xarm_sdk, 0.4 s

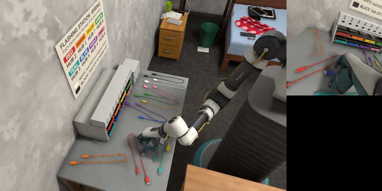R 498 -429 828, 33 3 -94, 8 -100 0, 11, tips 18 29 106, 18 66 108, 7 44 70, -10 41 61, -22 40 55. Base. Camera 873 -148 1768, -51 -40 -76, -62 78 0
arm.set_servo_cartesian([497.7, -429.2, 828.0, -179.8, -19.6, 4.6])
arm.set_gripper_position(96)
arm.move_thumb(17.6, 29.0, 106.3)
arm.move_index(17.9, 65.6, 107.6)
arm.move_middle(6.7, 44.2, 69.6)
arm.move_ring(-10.3, 41.4, 61.0)
arm.move_little(-21.8, 39.9, 55.2)
base.move(0.0, 0.0, 0.0)

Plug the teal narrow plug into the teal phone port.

arm.set_servo_cartesian([497.9, -429.5, 831.9, -179.9, -19.5, 4.6])
arm.set_gripper_position(97)
arm.move_thumb(17.6, 29.2, 106.3)
arm.move_index(17.1, 65.3, 107.7)
arm.move_middle(6.7, 44.1, 73.7)
arm.move_ring(-10.3, 40.6, 65.0)
arm.move_little(-21.6, 38.8, 58.5)
